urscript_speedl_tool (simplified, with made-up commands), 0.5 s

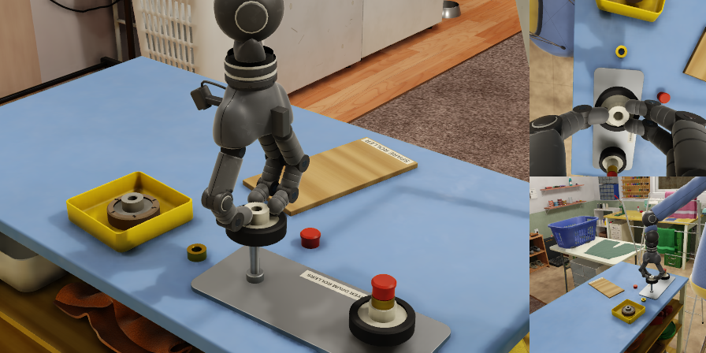R -22 551 942, 0 100 0, 62 0 79, 21, tips 0 -24 158, 15 20 160, -15 20 160. Base. Camera 654, -1 47 88, 100 2 0

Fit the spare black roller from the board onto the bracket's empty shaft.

speedl(in_tool([0.005, 0.001, 0.016, 0.00, 0.00, 0.00]), a=5)
rq_move(244)
set_thumb([0.000, 0.000, 0.002])
set_index([0.000, 0.000, 0.000])
set_middle([0.000, 0.000, 0.000])
set_base([0.000, 0.000, 0.000])
